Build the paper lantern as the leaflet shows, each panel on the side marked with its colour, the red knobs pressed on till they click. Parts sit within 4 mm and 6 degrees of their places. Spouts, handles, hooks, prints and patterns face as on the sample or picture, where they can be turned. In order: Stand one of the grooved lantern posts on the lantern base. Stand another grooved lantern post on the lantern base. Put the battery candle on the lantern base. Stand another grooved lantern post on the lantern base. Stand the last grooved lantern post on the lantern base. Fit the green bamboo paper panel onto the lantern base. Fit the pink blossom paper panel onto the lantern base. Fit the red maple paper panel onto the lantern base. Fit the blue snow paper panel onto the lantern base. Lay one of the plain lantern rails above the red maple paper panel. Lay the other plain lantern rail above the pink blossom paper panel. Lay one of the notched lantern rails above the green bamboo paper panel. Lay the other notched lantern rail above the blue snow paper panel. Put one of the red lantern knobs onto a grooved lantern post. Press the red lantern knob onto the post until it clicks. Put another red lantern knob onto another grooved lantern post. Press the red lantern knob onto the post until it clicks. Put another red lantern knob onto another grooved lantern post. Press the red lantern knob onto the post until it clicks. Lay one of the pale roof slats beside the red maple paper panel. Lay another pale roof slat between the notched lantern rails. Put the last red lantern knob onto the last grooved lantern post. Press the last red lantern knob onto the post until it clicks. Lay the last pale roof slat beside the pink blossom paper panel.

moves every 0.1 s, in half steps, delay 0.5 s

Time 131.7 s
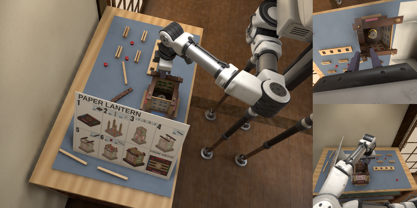C564 R524713384500600500491500400031e595655330

R421578492500462500500e441536531
R437590494499462502500e452544525
R452602494499464502500e461552520
R467606496499466502500
R477604497499466502500
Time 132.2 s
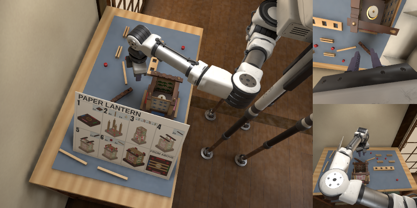C564 R498719382500600500522500403031e576658338

R487588499499472502500
R496562500499480502500
R500536500500488500500e497514501
hold
hold
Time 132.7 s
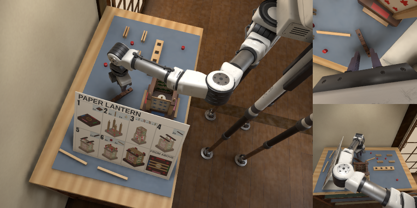C564 R482741380501600500552500415031e563669344

hold
R500510500
R498522499
R500530500499500502500
R498530499
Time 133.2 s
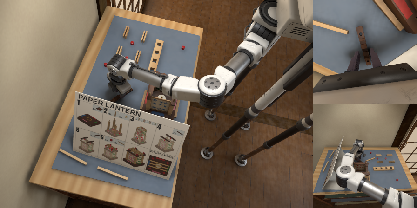C564 R481756380500600500565500424031e561677346

R500524500
R500516500
hold
hold
R500500500500500500470
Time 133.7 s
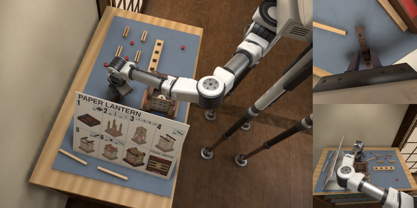C564 R481760380499600500565500424031e561679346

hold
hold
hold
hold
hold
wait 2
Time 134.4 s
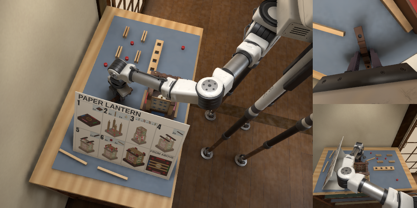C564 R481763380499600500565500424031e561681346

R501486498500504500500
R501466498500508500500
R503436499500516500500
R504412500500526500500e507446494
R511396496498532499500e512436492
R517390492500534500500e523438486
R527392488501534498500e531444483
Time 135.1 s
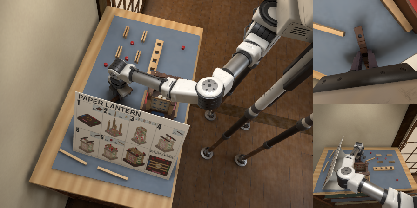C564 R481762380499600500564500423018e561681346

R537396486501536498500
R551404479501536498500
R562414473500536500500
R578432466500534500500e576460466
R589450460499534497500
